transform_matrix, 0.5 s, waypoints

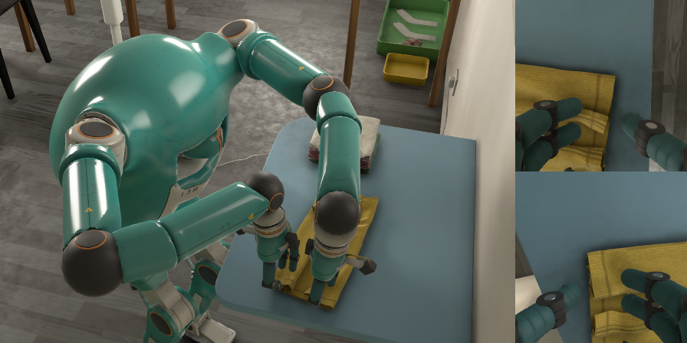R 448 -132 45, 10 14 -98, -20 97 12, 32, tips 0 -25 146, 12 24 147, -12 24 147. L 529 -120 48, -10 9 -99, 19 -98 -10, 31, tips 0 25 145, 12 -23 146, -12 -24 147. Base. Camera 840 -774 976, -43 61 -66, 82 57 0
right matrix: -0.975 -0.196 0.103 0.448 -0.180 0.973 0.142 -0.132 -0.128 0.120 -0.985 0.045; gripper: 0.032; thumb: 0.000 -0.025 0.146; index: 0.012 0.024 0.147; middle: -0.012 0.024 0.147
left matrix: 0.976 0.192 -0.100 0.529 0.200 -0.976 0.086 -0.120 -0.081 -0.104 -0.991 0.048; gripper: 0.031; thumb: 0.000 0.025 0.145; index: 0.012 -0.023 0.146; middle: -0.012 -0.024 0.147
base: 0.000 0.000 0.000

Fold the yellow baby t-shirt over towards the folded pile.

right matrix: -0.975 -0.196 0.104 0.447 -0.181 0.973 0.143 -0.128 -0.130 0.120 -0.984 0.020; thumb: 0.000 -0.026 0.146; index: 0.012 0.025 0.147; middle: -0.012 0.025 0.147
left matrix: 0.976 0.195 -0.099 0.527 0.203 -0.975 0.085 -0.116 -0.080 -0.103 -0.991 0.020; index: 0.012 -0.023 0.147; middle: -0.012 -0.024 0.146
